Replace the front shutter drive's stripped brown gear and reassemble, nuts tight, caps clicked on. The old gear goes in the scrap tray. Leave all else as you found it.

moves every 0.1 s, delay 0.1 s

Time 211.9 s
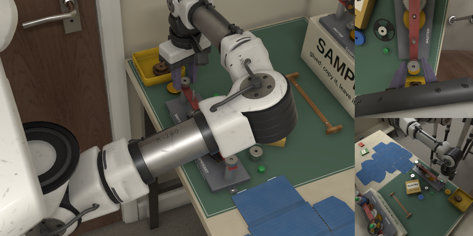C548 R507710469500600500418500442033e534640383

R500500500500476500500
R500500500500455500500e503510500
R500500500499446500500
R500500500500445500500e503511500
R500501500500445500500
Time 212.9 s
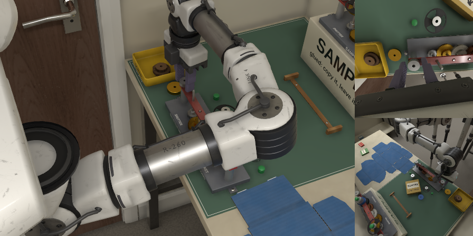C548 R507710469500600500559500419034e537650383

R500500500499444500500
R500500500500444501500e501507500
R500500500499445501500
R500500500499445500500e501507501
R499500500500444500500
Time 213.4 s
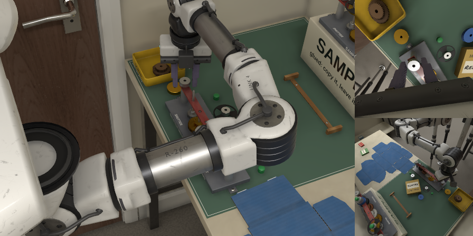C548 R507710468500600500599500511034e538655383

R500500500500444500500e501505499
R500500500499445500500
R500500500499445500500e500505502
R500500500500444500500
R500500500500444500500e501506499
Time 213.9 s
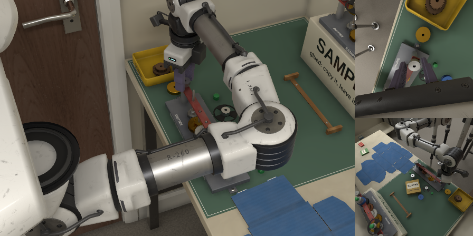C548 R507710469500600500550500587034e538659384

R500500500499444500500
R500500500499445500500e500504501
R500500500499445500500
R500500500499444500500e500503501
R500500500500444501500
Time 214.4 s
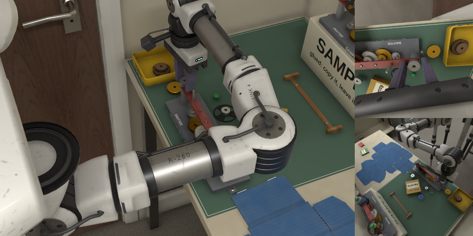C548 R507710468500600500441500581034e538662384

R500500500500445501500e500505501
R500500500500445500500
R500500500500448500500e500501500
R500501500499467500500
hold
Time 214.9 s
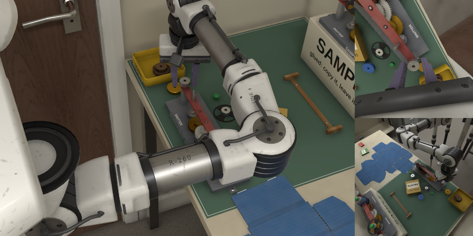C548 R507710469500600500400500500034e539664384

R500500500500498500500
R500500500500500500481
hold
hold
hold
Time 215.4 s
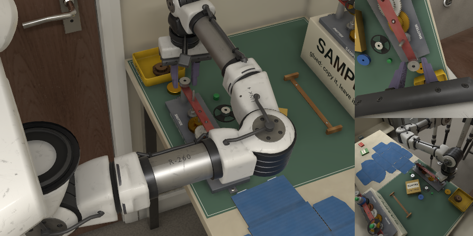C548 R507710469500600500402500481028e538664385

hold
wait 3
R500500500501523500500
R500500500501546500500e500497499
R500500500501555500500
R500500500500556500500e500495499
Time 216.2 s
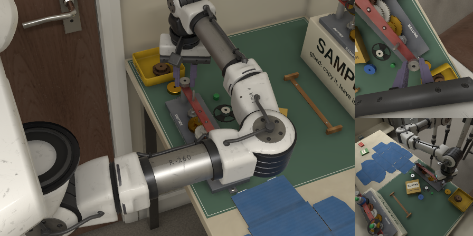C548 R507710469500600500401500515024e538663384

R499500500500556500500
R500500500500556499500e500494499
R500500500500555499500
R500500500500555499500e500495499
R500500500501556500500
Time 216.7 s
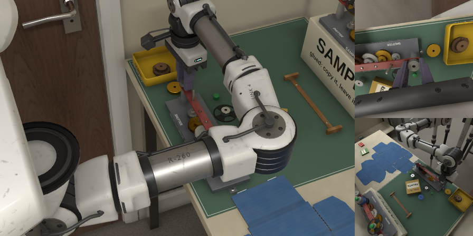C548 R507710469500600500463500593024e538661384

R500499500501556500500e500494498
R500499500500556500500
R500499500500556500500e499491500
R500499500501555499500
R500499500501555499500e499493500
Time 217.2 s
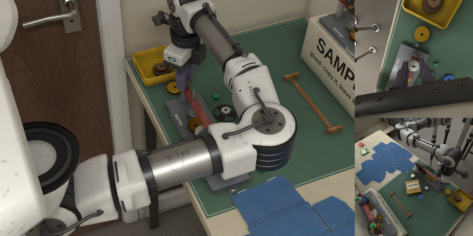C548 R507710469500600500554500584024e538658384

R500499500501556500500e499492499
R500499500501556500500
R500499500501556500500e499491499
R500499500501556499500
R500499499500555499500e498489500
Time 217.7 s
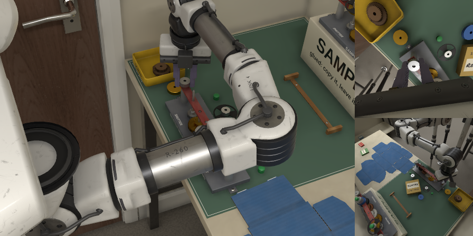C548 R507710469500600500599500485024e538654383

R500499499500555500500
R500499500500556500500e498489499
R500499500501556499500
R500499500501556499500e498489499
R500499499500556500500
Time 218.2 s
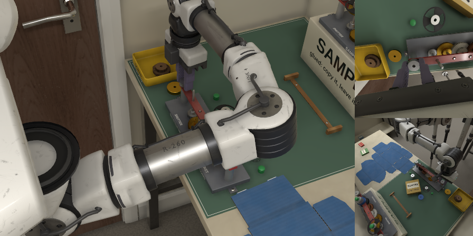C548 R507710469500600500537500407024e537649383

R500499499501555500500e497488499
R500499500501555500500
R500499500501556500500e496487500
R500499499500552500510
R500499499500532500500
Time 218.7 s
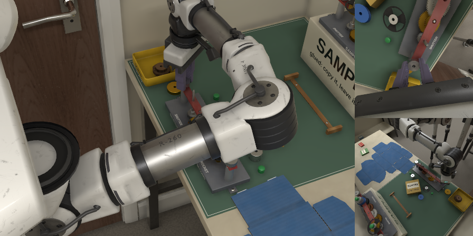C548 R507710469500600500438500421024e535643383

R500499499500512499500
hold
hold
hold
R500500501500496500500
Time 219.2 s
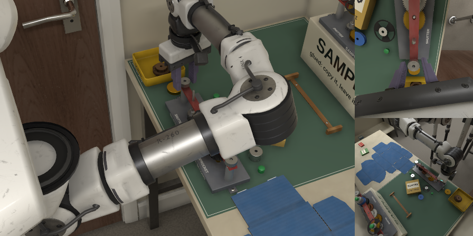C548 R507710468500600500418500443034e535641383

R500500500500476501500e501504500
R500500500500456501500
R500500500500447500500e504512499
R500500500500445500500
R500500500499444500500e503511500
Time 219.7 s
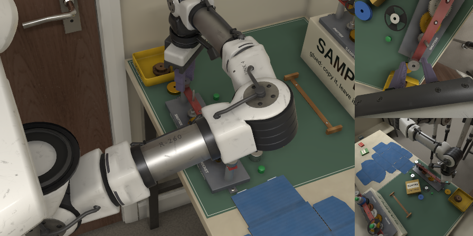C548 R507710469500600500460500408034e536645383

R500500500499444500500
R500500500499444500500e502509501
R500500500499444500500
R500500501500445500500e501508502
R500501500499445500500
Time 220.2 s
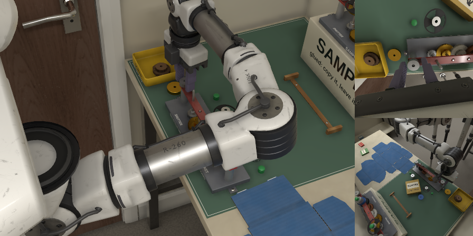C548 R507710468500600500551500414034e537651383

R500500500499444500500e501508501
R499500500499444501500
R500500500499445501500e501508501
R500500500500445500500
R500500500500444500500e501504499
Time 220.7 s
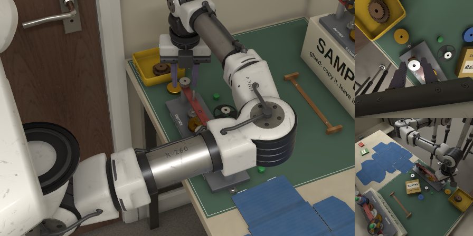C548 R507710468500600500599500511034e538656384

R500500500499444500500
R500500500499444500500
R500500500500445500500e500506502
R500500500500445500500
R500500500499444500500e500503501
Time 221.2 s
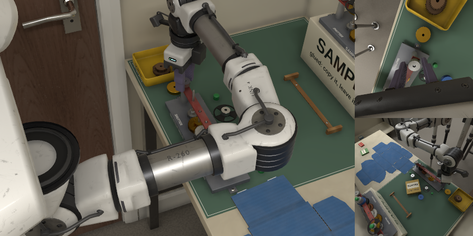C548 R507710469500600500540500592034e538659384

R500500500499444500500
R500500500500445500500e500504501
R500500500500445501500
R500500500499444500500e500504501
R500500500499444500500
